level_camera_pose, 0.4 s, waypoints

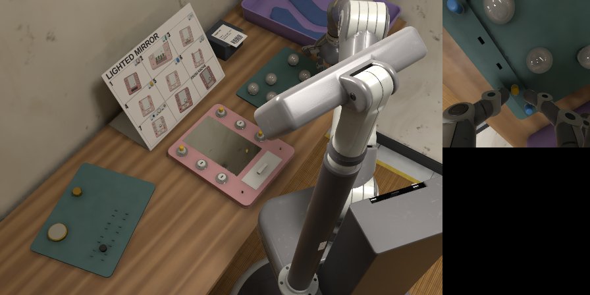R 361 1213 1186, -2 100 6, -27 -6 96, 21, tips 0 -23 176, 30 125 157, 0 21 178, -30 116 165. Base. Camera 1270, 0 81 58, 100 0 0
R590803546498600506473494596021t500500500i500500500m500500500r500500500 B500500500

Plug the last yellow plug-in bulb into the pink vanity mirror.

R590806546498600506473494596006t500508500m500492500r500509492
